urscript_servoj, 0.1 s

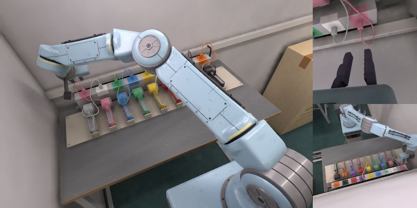R joints -16 66 60 58 -106 79 49, 691 411 191, 53 1 -85, -2 100 0, 25. Torso joints 527. Base. Camera 18 260 640, 65 -19 -73, -36 -93 -8
servoj([-0.2719, 1.1485, 1.0394, 1.0084, -1.8547, 1.3812, 0.8549])
rq_move(167)
set_torso([0.527])
set_base([0.000, 0.000, 0.0000])

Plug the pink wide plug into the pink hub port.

servoj([-0.2568, 1.0858, 1.0866, 0.9571, -1.7320, 1.5575, 0.6547])
rq_move(146)
